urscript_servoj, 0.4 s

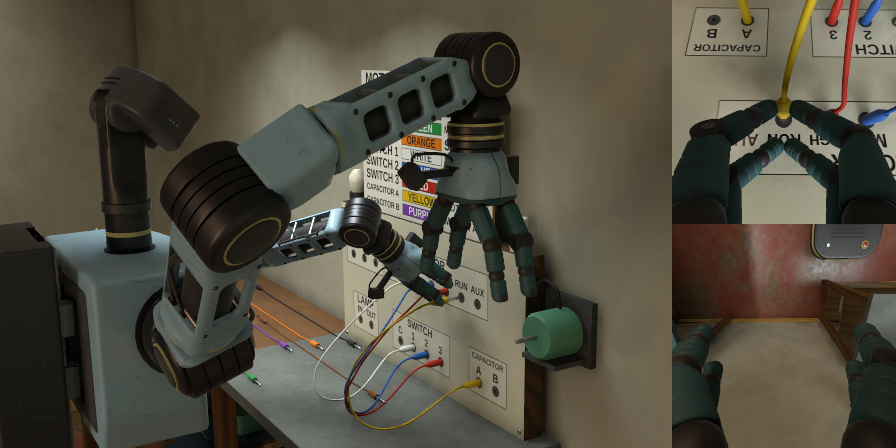R joints 18 136 4 93 -42 108 95, 320 -420 443, 0 0 -100, 0 100 0, 112, tips 19 -66 131, 19 66 131, -19 66 131, -19 -66 131. L joints 74 34 -64 97 38 -80 -35, 650 134 236, 74 0 -67, 0 100 0, 8, tips 19 12 130, 19 -13 131, -19 -7 129, -19 8 128. Torso joints 684. Base. Camera -229 -1163 691, 45 87 -20, 89 -46 -3
servoj([0.3163, 2.3697, 0.0681, 1.6267, -0.7402, 1.8930, 1.6635]) # right
rq_move(0) # right
set_thumb([0.019, -0.066, 0.131]) # right
set_index([0.019, 0.066, 0.131]) # right
set_middle([-0.019, 0.066, 0.131]) # right
set_ring([-0.019, -0.066, 0.131]) # right
servoj([1.2862, 0.5870, -1.1116, 1.6872, 0.6680, -1.4028, -0.6139]) # left
rq_move(237) # left
set_thumb([0.019, 0.012, 0.130]) # left
set_index([0.019, -0.013, 0.131]) # left
set_middle([-0.019, -0.007, 0.129]) # left
set_ring([-0.019, 0.008, 0.128]) # left
set_torso([0.684])
set_base([0.000, 0.000, 0.0000])

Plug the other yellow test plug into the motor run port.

servoj([1.2758, 0.5808, -1.1240, 1.6637, 0.6047, -1.3443, -0.6049]) # left
rq_move(255) # left
set_thumb([0.019, 0.008, 0.129]) # left
set_index([0.019, -0.009, 0.129]) # left
set_middle([-0.019, -0.007, 0.128]) # left
set_ring([-0.019, 0.007, 0.128]) # left
set_base([0.000, 0.000, -0.0002])
